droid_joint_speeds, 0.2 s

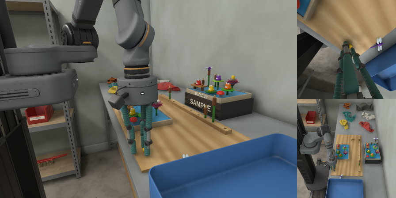R joints -32 97 40 124 -5 19 -155, 323 -194 26, 0 1 -100, 100 -7 0, 29. Torso joints 762. Base. Camera 220 -595 279, 30 92 -26, 95 -32 -5

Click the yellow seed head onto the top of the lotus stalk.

[0.00, 0.00, 0.02, 0.00, 0.00, -0.02, 0.00, 0.77, 0.000, 0.000, 0.000, 0.00]
